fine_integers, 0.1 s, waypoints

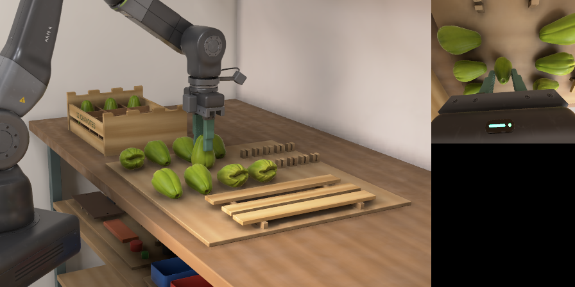R 414 -293 70, 0 1 -100, -61 -79 0, 36. Camera -1004 -939 505, 88 38 -27, 40 -92 1
41432,-29338,7043,-29675,10134,83,3629

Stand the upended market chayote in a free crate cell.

41708,-29131,12808,-29653,10273,24,3156
